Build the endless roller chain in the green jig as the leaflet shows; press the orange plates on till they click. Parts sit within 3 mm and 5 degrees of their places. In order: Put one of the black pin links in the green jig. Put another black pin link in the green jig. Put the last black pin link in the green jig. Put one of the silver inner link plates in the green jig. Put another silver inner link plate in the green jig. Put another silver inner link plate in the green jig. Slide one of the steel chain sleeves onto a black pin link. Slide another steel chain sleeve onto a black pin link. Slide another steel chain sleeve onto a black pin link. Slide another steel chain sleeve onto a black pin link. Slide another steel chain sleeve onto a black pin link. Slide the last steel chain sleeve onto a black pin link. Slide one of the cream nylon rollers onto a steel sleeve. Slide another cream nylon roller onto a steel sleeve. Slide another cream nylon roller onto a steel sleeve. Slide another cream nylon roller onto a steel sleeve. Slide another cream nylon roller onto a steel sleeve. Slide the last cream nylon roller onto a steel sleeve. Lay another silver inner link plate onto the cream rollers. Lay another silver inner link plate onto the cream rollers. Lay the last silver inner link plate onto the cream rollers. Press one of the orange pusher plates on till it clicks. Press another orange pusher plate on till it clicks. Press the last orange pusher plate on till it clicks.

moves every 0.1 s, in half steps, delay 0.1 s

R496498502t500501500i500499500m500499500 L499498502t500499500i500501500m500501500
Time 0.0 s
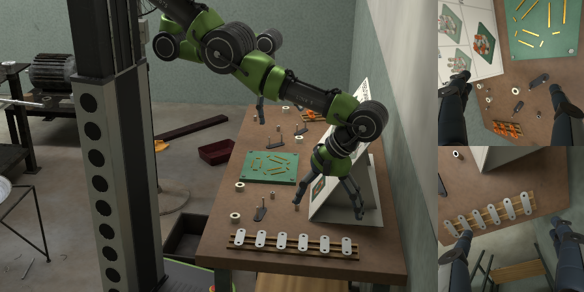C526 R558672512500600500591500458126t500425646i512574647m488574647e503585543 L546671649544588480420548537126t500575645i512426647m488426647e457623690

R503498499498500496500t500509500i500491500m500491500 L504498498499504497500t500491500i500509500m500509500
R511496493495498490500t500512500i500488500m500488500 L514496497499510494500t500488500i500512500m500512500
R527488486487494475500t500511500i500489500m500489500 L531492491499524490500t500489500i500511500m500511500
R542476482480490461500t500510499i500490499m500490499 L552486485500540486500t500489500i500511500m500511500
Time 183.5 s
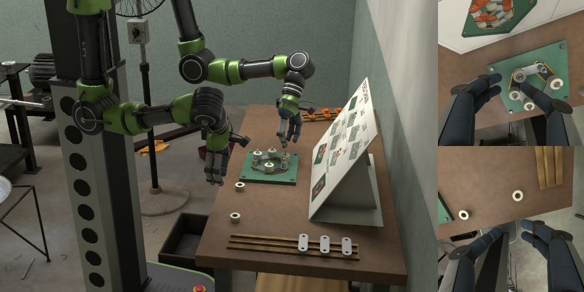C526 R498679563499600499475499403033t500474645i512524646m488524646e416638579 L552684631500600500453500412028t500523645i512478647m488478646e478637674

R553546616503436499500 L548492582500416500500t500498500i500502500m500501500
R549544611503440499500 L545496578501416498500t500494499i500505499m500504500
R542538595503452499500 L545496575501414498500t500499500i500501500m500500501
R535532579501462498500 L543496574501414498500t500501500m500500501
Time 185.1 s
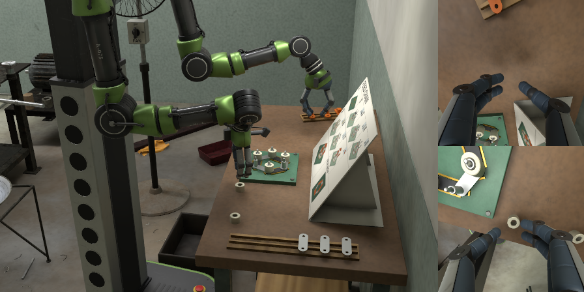C526 R511690590500600500523500403033t500474645i512524646m488524646e428639576 L580683677500600499593500463025t500522645i512480646m488479647e478637680

hold
hold
L497498501
hold
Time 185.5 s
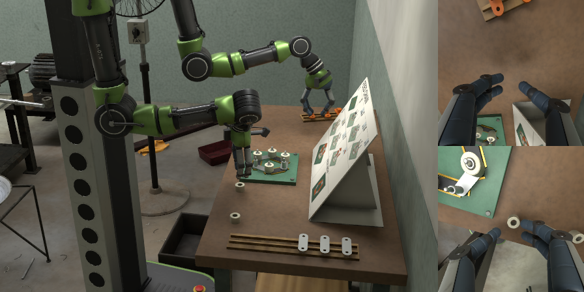C526 R511690590500600500523500403033t500474645i512524646m488524646e428639576 L580683678500600500594500465025t500522645i512480646m488479647e478637680

hold
R498500499
R498500496
hold
hold
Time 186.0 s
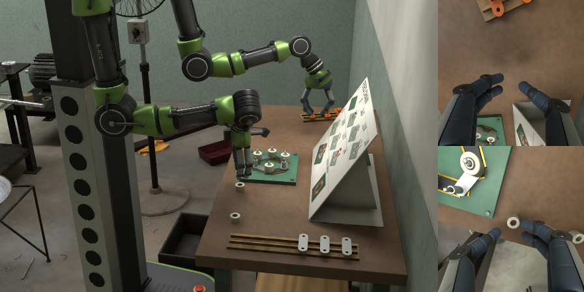C526 R511690590500600500523500403033t500474645i512524646m488524646e428639576 L580683678500600500594500465025t500522645i512480646m488479647e478637680

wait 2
R497506501
R496516500
R495532497498498499500
R495544497
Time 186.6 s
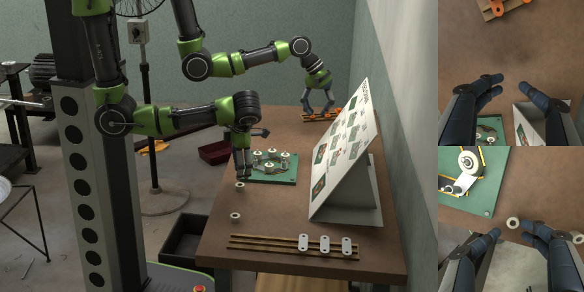C526 R510691590500600500523500403033t500474645i512524646m488524646e428639576 L580683678500600500594500465025t500522645i512480646m488479647e478637680

R495548497
R496544500500498500500
R497532498
R498520499t500504500i500497500m500496500
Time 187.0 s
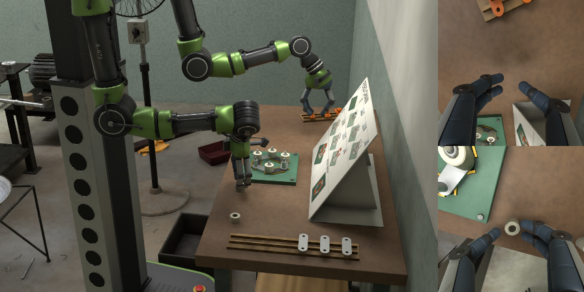C526 R510699589500600500524500403033t500474645i512524646m488524646e428639576 L580682678500600500594500465025t500522645i512480646m488479647e478637680

R498510499t500505500i500496500
R497504501500502500500t500505500m500495500
R497500501t500505500i500496500m500495500
R497500501500502500500t500505500i500496500m500495500
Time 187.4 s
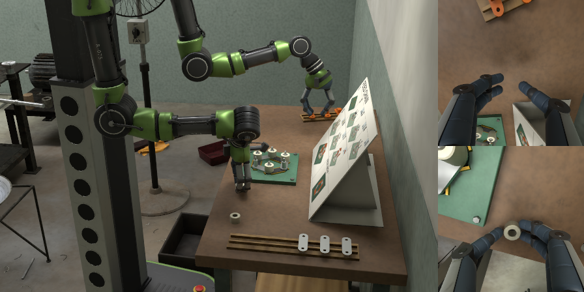C526 R510701589500600500524500403024t500479645i512521646m488520646e428639576 L580683678500600500594500465025t500522645i512480646m488479647e478637680

Rt500505500i500496500m500495500
Rt500501500i500501500m500499500
Rt500504498i500498499m500497499
Rt500508496i500494498m500494497
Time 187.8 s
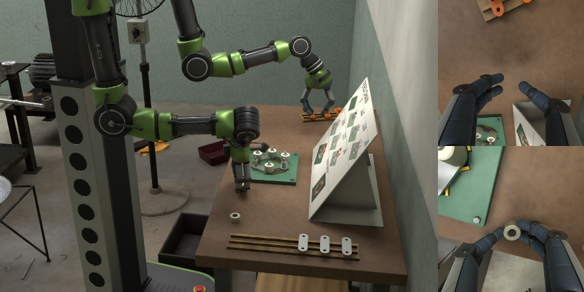C526 R510701589500600500523500403021t500481646i512519647m488518647e428639576 L580682678500600500594500465025t500522645i512480646m488479647e478637680

Rt500511496i500492498m500491497
R498496499i500492498
R498488499t500509497
R500474500
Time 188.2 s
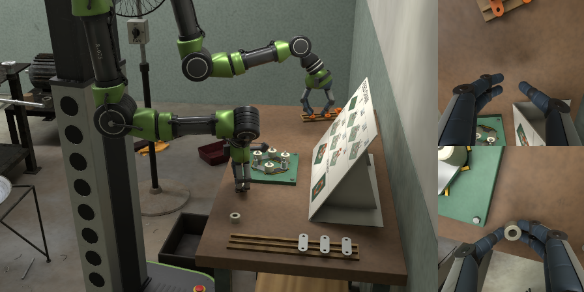C526 R510701589500600500523500403018t500483645i512518646m488518646e428639576 L580683678500600500594500465025t500522645i512480646m488479647e478637680

R506454506499498502500
R518438513498494503500
R541436528496488507500
R565446543495484511500
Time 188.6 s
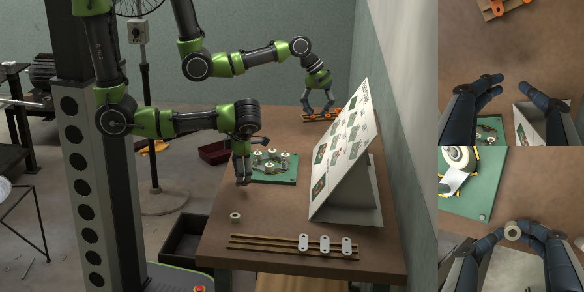C526 R512694590499600499525499403018t500483645i512518646m488518646e432638576 L580682678500600500594500465025t500522645i512480646m488479647e478637680

R586462559493480515500
R599472567495478516500
R606478571495478516500
R603480569495478516500
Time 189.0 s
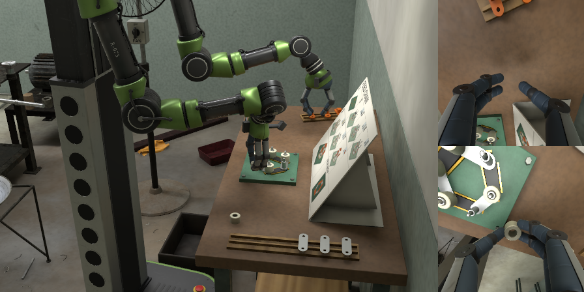C526 R526687600491599495537498407018t500483645i512518646m488518646e455633579 L580683678500600500594500465025t500522645i512480646m488479647e478637680

R593484563494480513500
R577490553496484510500
R554504538499488506500
R533516523500492504500
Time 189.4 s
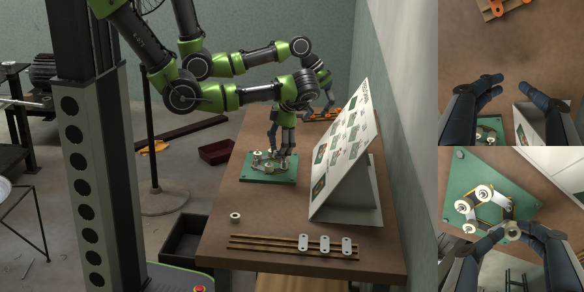C526 R542685611483598490547499412018t500483645i512518646m488518646e476622586 L580683678500600500594500465025t500522645i512480646m488479647e478637680

R512524510
R505522503
hold
R498506499
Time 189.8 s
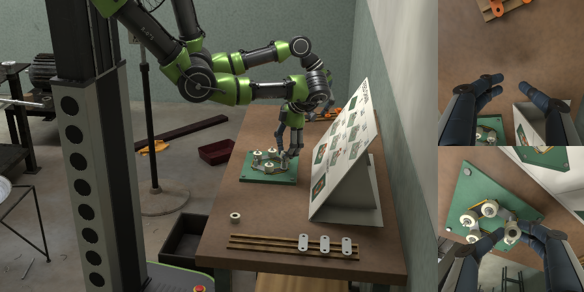C526 R546689613482598489549500413018t500483645i512518646m488518646e481619587 L580683678500600500594500465025t500522645i512480646m488479647e478637680

hold
hold
hold
hold
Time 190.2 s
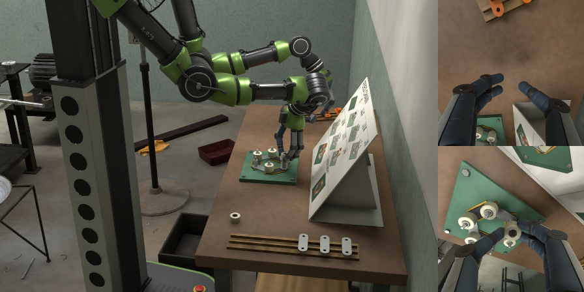C526 R546690613482598489549500413018t500483645i512518646m488518646e480619587 L580683678500600500594500465025t500522645i512480646m488479647e478637680

R497502498
R497504498
R497506498
R497504498
R495502497
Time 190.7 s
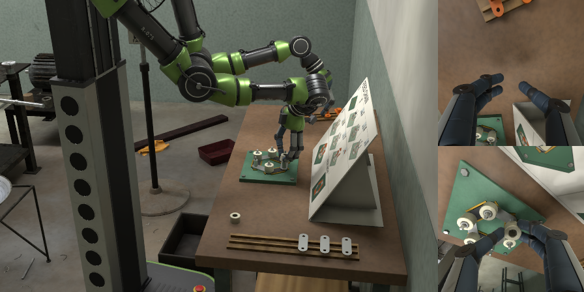C526 R545691613482598489549500413018t500483645i512518646m488518646e481619587 L580683678500600500594500465025t500522645i512480646m488479647e478637680

R495502497
R493504496504500493500
R492504497509500486500
R492506497512500481500
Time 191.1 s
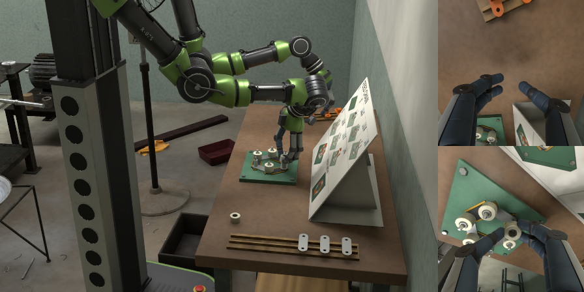C526 R545691612485598491549500413018t500483645i512518646m488518647e478621586 L580683678500600500594500465025t500522645i512480646m488479647e478637680

R492508497512500481500
R493510496511500483500
R495510497510500485500
R497510498507500488500
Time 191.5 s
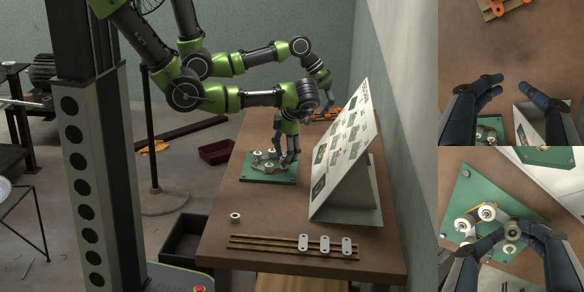C526 R544693612494600497549500413018t500483645i512518646m488518647e472625584 L580682678500600500594500465025t500522645i512480646m488479647e478637680

R496512500505500492500
R497512498
R497512498500500496500
hold
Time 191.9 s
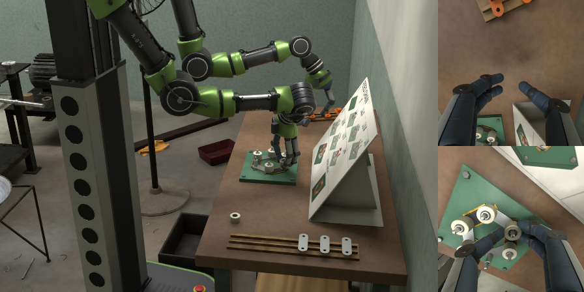C526 R544695612499600500549500413018t500483645i512518646m488518647e469627583 L580683678500600500594500465025t500522645i512480646m488479647e478637680

hold
Rt500508498i500492497m500491497
hold
hold
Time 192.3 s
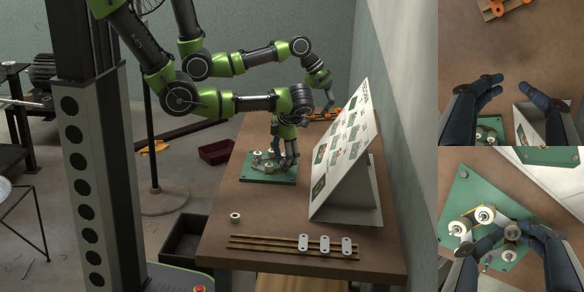C526 R544696612500600500549500413018t500483645i512518646m488517646e468627583 L580683678500600500594500465025t500522645i512480646m488479647e478637680

Rt500504499i500496499m500496499
Rt500500499i500501500m500501500
Rt500499499i500502500m500502500
Rt500498499i500503500m500503500
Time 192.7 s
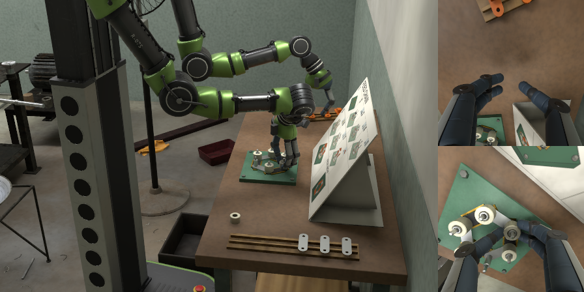C526 R544696612500600500549500413021t500481645i512519646m488519647e468627583 L580683678500600500594500465025t500522645i512480646m488479647e478637680

Rt500497500i500504500m500504500
R496496500t500495500i500505500m500505500
R496486500i500503501
R497474498
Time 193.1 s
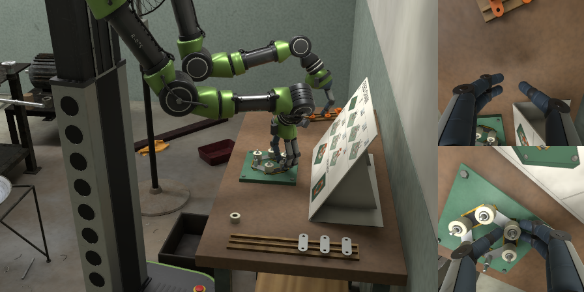C526 R544695612500600500549500413030t500477645i512524646m488523647e468627583 L580683678500600500594500465025t500522645i512480646m488479647e478637680

R496456495500502500500t500498500
R493444489500504500500t500499501
R478448467500512500500
R463462442500520500500
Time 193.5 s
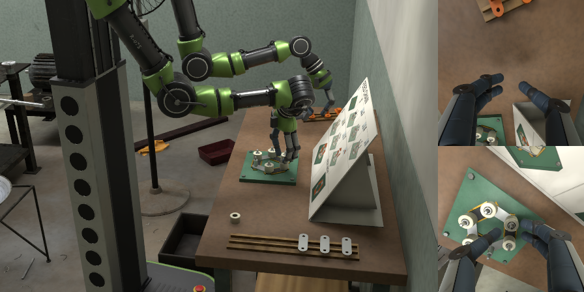C526 R544687610500600500547500412032t500475646i512524647m488524647e466629582 L580683678500600500594500465025t500522645i512480646m488479647e478637680

R444484413502530501500
R434498397502536501500
R428508389500542500500
R428510386500546500500
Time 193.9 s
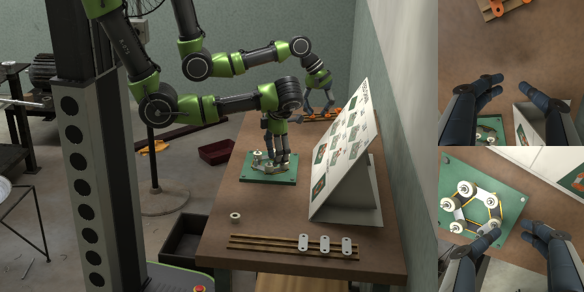C526 R534686594500600501529501404032t500475646i512524647m488524647e452634576 L580682678500600500594500465025t500522645i512480646m488479647e478637680

R428510386500548500500
R428510386499548502500
R429510387499548502500
R429510387497546501500
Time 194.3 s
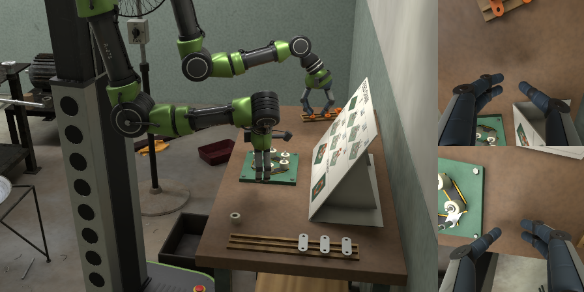C526 R521688575500600501500501400032t500475646i512524647m488524647e437638573 L580682678500600500594500465025t500522645i512480646m488479647e478637680

R432510391498544499500
R433508396498540499500
R443508410500532500500
R451506427499526502500
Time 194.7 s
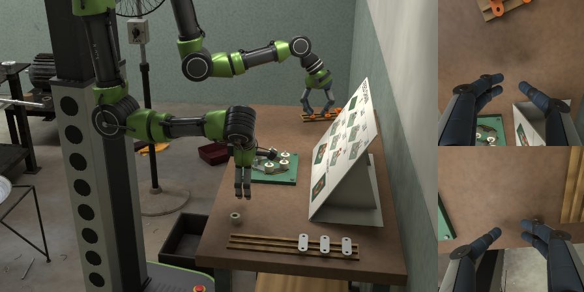C526 R510689557501600501476501403032t500475646i512524647m488524647e427639575 L580682678500600500594500465025t500522645i512480646m488479647e478637680

R466504448499516502500
R476502466497510501500
hold
R495500492
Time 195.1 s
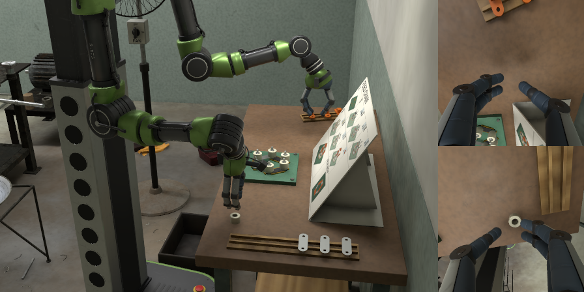C526 R506690549500600501468501405032t500475646i512524647m488524647e425639575 L580682678500600500594500465025t500522645i512480646m488479647e478637680

R498500499
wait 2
R498506499
R498516499
R498532496
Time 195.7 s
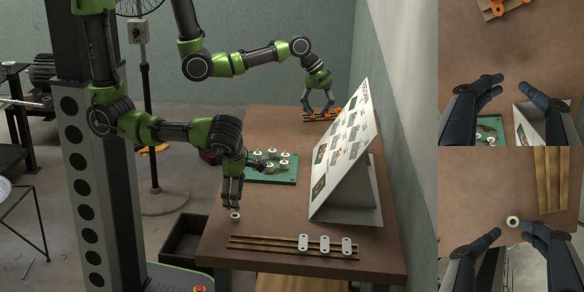C526 R506691549500600500468500405032t500475646i512524647m488524647e425639575 L580682678500600500594500465025t500522645i512480646m488479647e478637680

R498544496
R498548496
R498542499
R498532499
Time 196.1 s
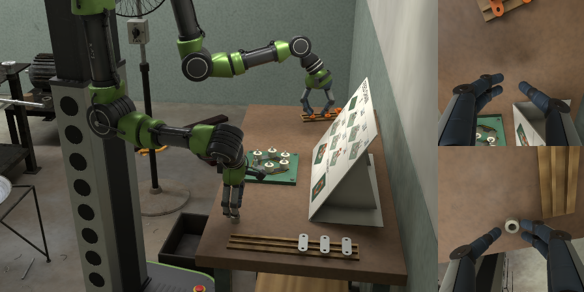C526 R506698548500600500468500405032t500475646i512524647m488524647e425639575 L580682678500600500594500465025t500522645i512480646m488479647e478637680

R497520501t500505500i500495500m500496500
R497510501t500506500i500494500m500495500
Rt500506500i500494500m500495500
Rt500506500i500494500m500495500
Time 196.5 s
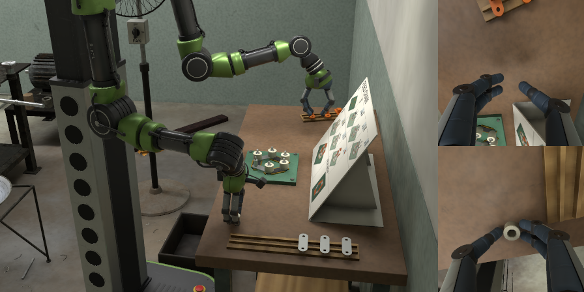C526 R506701548500600500468500405024t500480646i512520647m488521647e425639575 L580682678500600500594500465025t500522645i512480646m488479647e478637680

R498500499500502500500t500501500i500494500m500495500
Rt500502499i500498499m500499500
Rt500506498i500496498m500497499
Rt500511496i500494497m500495498
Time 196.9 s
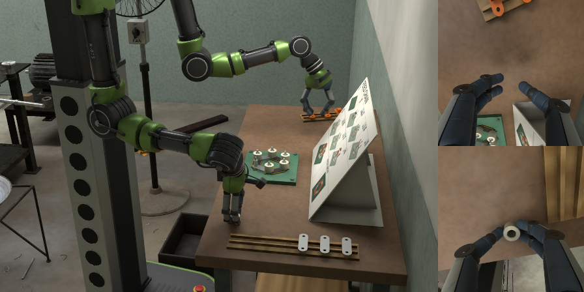C526 R506702548500600500468500405020t500481646i512517647m488518647e425639575 L580682678500600500594500465025t500522645i512480646m488479647e478637680

Rt500513495i500491497m500492497
R499498502
R499496502i500490497m500491497
R499486502
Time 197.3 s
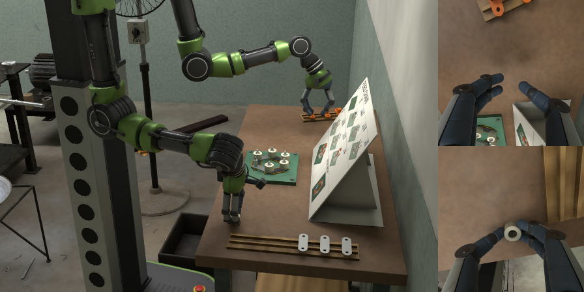C526 R506702548500600500468500405018t500483645i512517647m488518647e425639575 L580682678500600500594500465025t500522645i512480646m488479647e478637680

R499474502
R501452510502504501500
R506438525503508502500
R512440552504514505500
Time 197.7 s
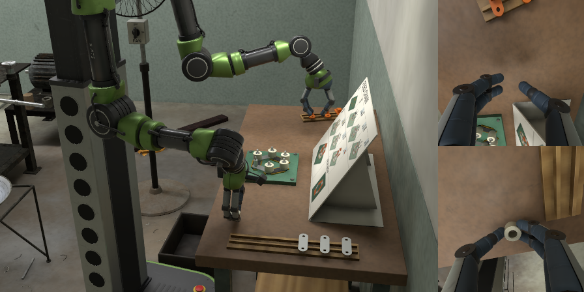C526 R506696549500600501467500406018t500483645i512517647m488518647e425639575 L580682678500600500594500465025t500522645i512480646m488479647e478637680

R519452578504520505500
R527468604506526506500
R530480621507528507500
R535486628509530508500
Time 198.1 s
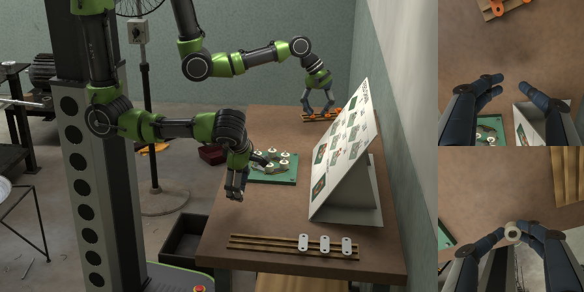C526 R510689563496600503455501411018t500483645i512517647m488518647e423639576 L580682678500600500594500465025t500522645i512480646m488479647e478637680

R536488631509532508500
R537488629509532508500
R536488631508532510500
R535488628508532510500
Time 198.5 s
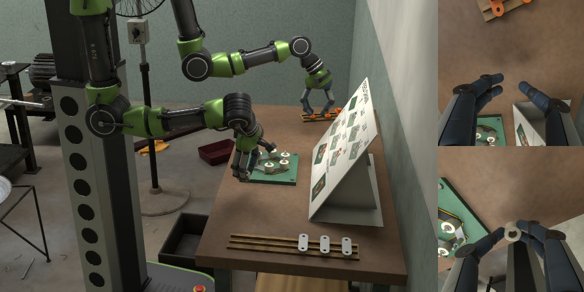C526 R516687585492599509440502420018t500483645i512517647m488518647e425639576 L580682678500600500594500465025t500522645i512480646m488479647e478637680

R535490626508530510500
R532492615506526509500
R527496600506520506500t500510497
R520506574504516505500
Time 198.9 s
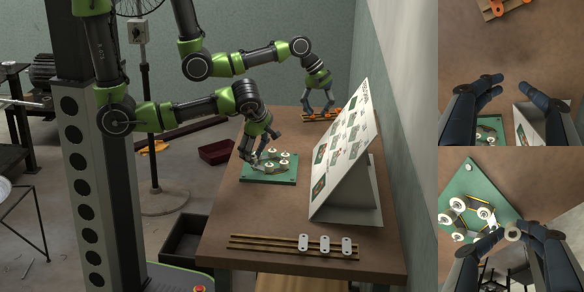C526 R521685604488598513428501431018t500483645i512517647m488518647e430638576 L580682678500600500594500465025t500522645i512480646m488479647e478637680

R511518547503512502500
R504524524
R499524509
R497516501500500500500
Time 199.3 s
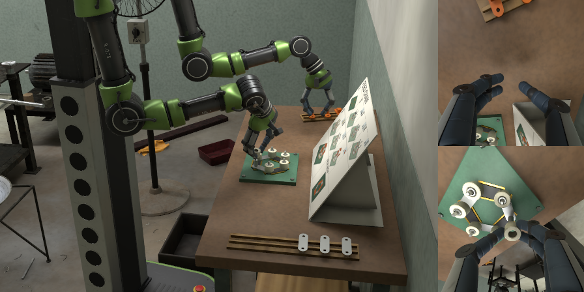C526 R524687615487598516423500437018t500483645i512517647m488518647e433638578 L580683678500600500594500465025t500522645i512480646m488479647e478637680

hold
hold
hold
hold
R498502499
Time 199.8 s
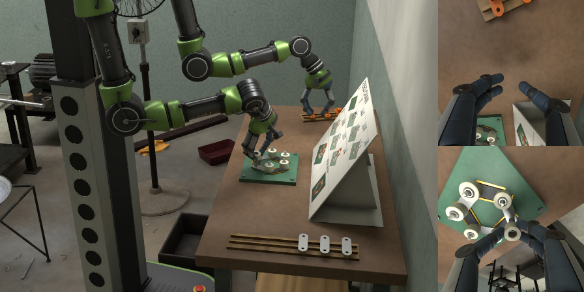C526 R524690615487598516423500437018t500483645i512517647m488518647e433638578 L580683678500600500594500465025t500522645i512480646m488479647e478637680

R498506499
R498508499
R497506501
hold
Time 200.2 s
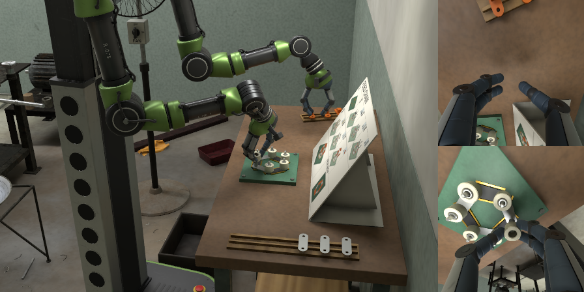C526 R524691615487598516423500437018t500483645i512517647m488518647e433638578 L580683678500600500594500465025t500522645i512480646m488479647e478637680

R496502502499500497500
R495502504494500494500
R493504503488500490500
R493506503484500488500
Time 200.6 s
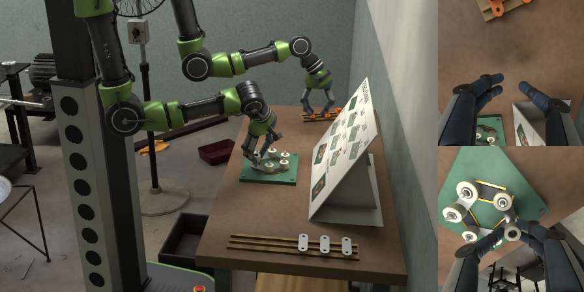C526 R524692615489599513423500437018t500483645i512517647m488518647e432638578 L580683678500600500594500465025t500522645i512480646m488479647e478637680

R494510501483500485500
R496510502485500486500
R496510502487500487500
R497510501489500491500
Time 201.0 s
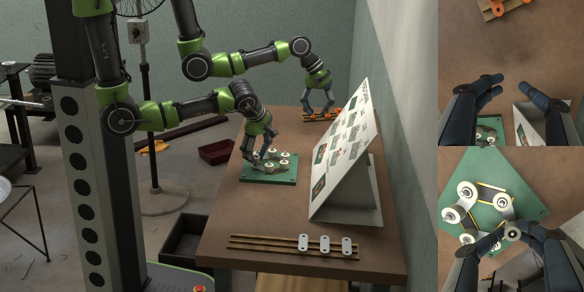C526 R524693616497600504423500437018t500483645i512517647m488518647e429638577 L580683678500600500594500465025t500522645i512480646m488479647e478637680

R497512501493500493500
R497512501
R497512501
R497508501498500499500
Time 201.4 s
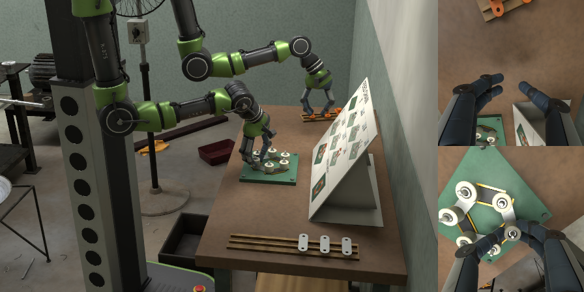C526 R524696616500600501423500437018t500483645i512517647m488518647e428639577 L580683678500600500594500465025t500522645i512480646m488479647e478637680

hold
hold
hold
R498498499t500505498i500495498m500495498
Rt500501500i500499500m500499500
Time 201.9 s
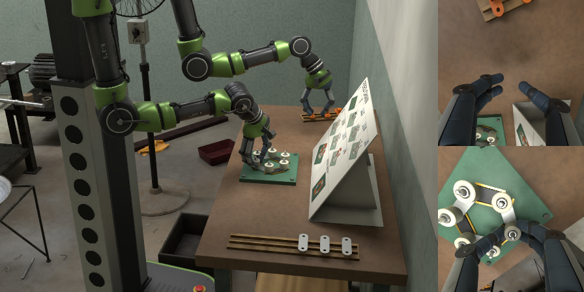C526 R524696616500600500423500437018t500483645i512517647m488518647e428639577 L580683678500600500594500465025t500522645i512480646m488479647e478637680

Rt500499500i500502500m500502500
Rt500498500i500503500m500503500
Rt500496500i500504500m500504500
R497496498t500494500i500506500m500506500
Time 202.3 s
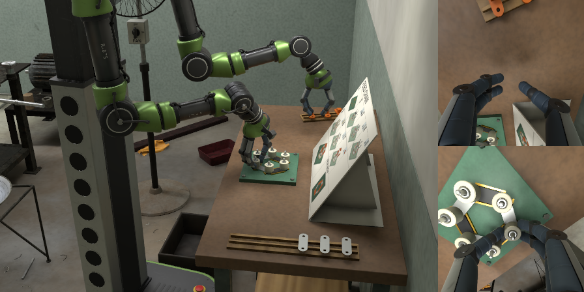C526 R524696616500600500423500437024t500480646i512520647m488521647e428639577 L580683678500600500594500465025t500522645i512480646m488479647e478637680

R497486498m500504500
R497472498i500502500m500502500
R499454494
R501442487500502500500m500499500
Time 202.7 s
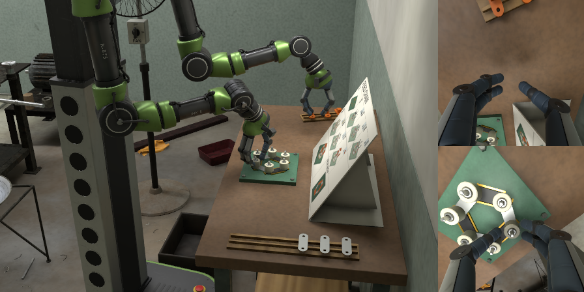C526 R524692616500600500423500437032t500475646i512524647m488525647e428639577 L580683678500600500594500465025t500522645i512480646m488479647e478637680

R507446459500506500500
R514462429500512500500t500499500m500500499
R521482395500516500500m500501500
R524496376500520500500m500501500
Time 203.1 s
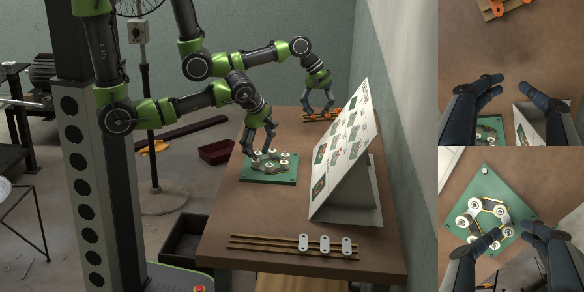C526 R526685606500600500419500441033t500474646i512524647m488524646e428639577 L580683678500600500594500465025t500522645i512480646m488479647e478637680

R526504365500522500500
R527508363500524500500i500500499
R528508364500526500500
R527508366498526499500
